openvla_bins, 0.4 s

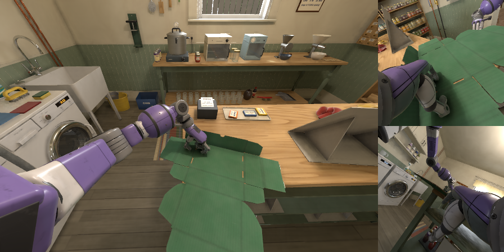R 167 425 363, -37 15 92, -39 -92 -1, 61, tips 15 -5 124, 15 98 125, 6 44 75, -10 40 66. L 32 126 606, -9 87 49, -95 -22 22, 29, tips 16 -16 107, 16 -78 107, 6 -44 74, -10 -40 66. Base. Head 20 42. Camera 1380, 0 -74 -67

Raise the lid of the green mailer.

120 82 110 149 121 141 161 128 128 128 128 128 128 128 128 128 128 128 128 128 129 128 127 126 126 82 128 128 128 128 128 128 128 128 128 128 128 128 128 128 128 128 128
